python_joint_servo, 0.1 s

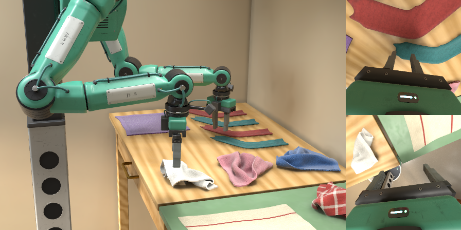R joints -40 26 26 128 36 -96 13, 223 -458 309, -2 1 -100, -25 -97 0, 110. L joints 18 -5 -22 73 2 -91 58, 554 67 193, 0 0 -100, 58 -81 0, 40. Torso joints 885. Base. Camera -136 -1748 846, 25 92 -30, 97 -26 0
right.servo_j([-0.694, 0.454, 0.448, 2.239, 0.627, -1.683, 0.221])
right.gripper.move(0.110)
left.servo_j([0.309, -0.086, -0.379, 1.278, 0.040, -1.592, 1.006])
left.gripper.move(0.040)
torso.move(0.885)
base.move(0.000, 0.000, 0.000)

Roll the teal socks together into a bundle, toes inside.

left.servo_j([0.316, -0.097, -0.383, 1.219, 0.035, -1.540, 1.009])
